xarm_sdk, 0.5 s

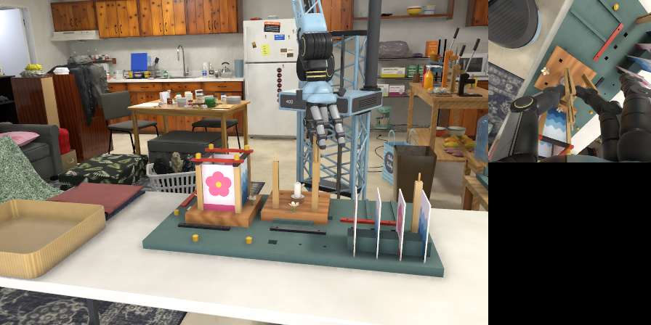R 561 322 258, 4 6 -100, 52 85 7, 11, tips 0 -18 175, 30 97 176, 0 16 177, -30 94 176. Base. Camera 1642 988 542, -71 -64 -27, -66 75 -3
arm.set_servo_cartesian([561.0, 322.3, 258.4, 176.0, 0.3, 148.9])
arm.set_gripper_position(61)
arm.move_thumb(0.0, -18.0, 174.9)
arm.move_index(30.3, 97.3, 175.7)
arm.move_middle(0.0, 16.2, 177.2)
arm.move_ring(-30.3, 94.0, 176.0)
base.move(0.0, 0.0, 0.0)

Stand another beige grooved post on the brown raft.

arm.set_servo_cartesian([581.6, 224.4, 248.6, 176.4, 0.3, 123.0])
arm.set_gripper_position(1)
arm.move_thumb(0.0, 6.3, 163.0)
arm.move_index(30.3, 97.8, 175.4)
arm.move_middle(0.0, -20.9, 157.2)
